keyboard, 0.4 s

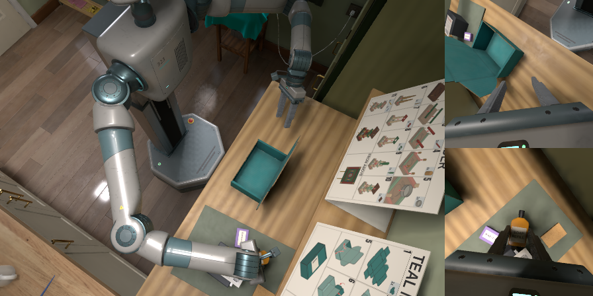R 122 1059 -31, 25 97 3, 22 -3 -97, 48. L 247 1008 520, -11 87 -48, -27 44 86, 70. Base. Camera 2053, -1 93 36, 100 1 0

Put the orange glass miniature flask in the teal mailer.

R> a27 r58 w66 k2 e10 x4
